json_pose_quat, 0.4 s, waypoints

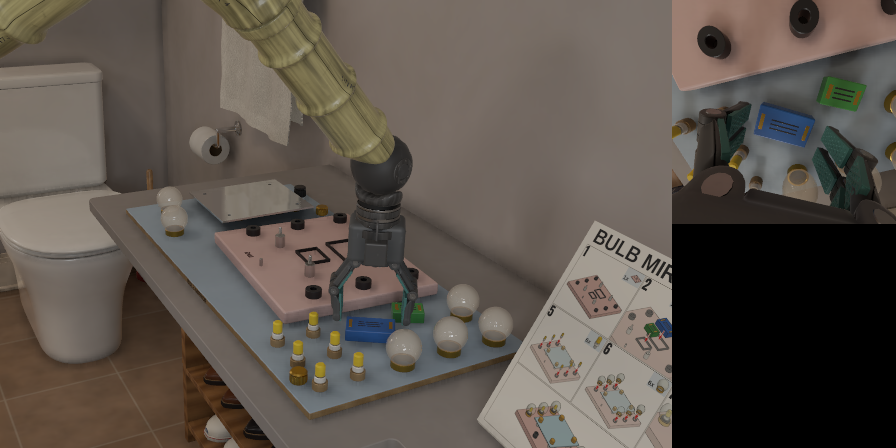R 758 -414 56, 0 0 -100, 84 -54 0, 89. Camera 149 -1360 652, 46 80 -38, 88 -48 4
{"arm": {"position": [0.758, -0.414, 0.056], "rotation": [0.001, -0.877, -0.480, 0.000], "gripper": 0.089}}

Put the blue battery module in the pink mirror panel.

{"arm": {"position": [0.758, -0.413, 0.035]}}
